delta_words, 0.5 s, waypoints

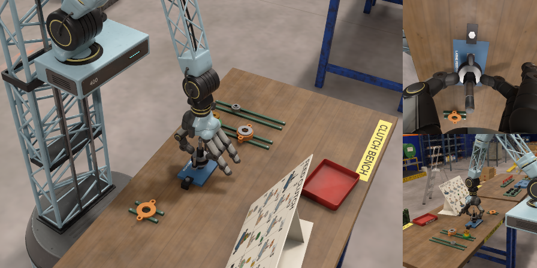R 13 1191 1301, 0 100 0, 89 0 -46, 41, tips 0 -33 158, 30 115 165, 0 31 160, -30 113 166. Base. Camera 1256, 1 65 76, 100 -1 0

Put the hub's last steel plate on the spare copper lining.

R up 58 tipaway 0 close 15t500508497i500487508m500489496r500495503 B500500500
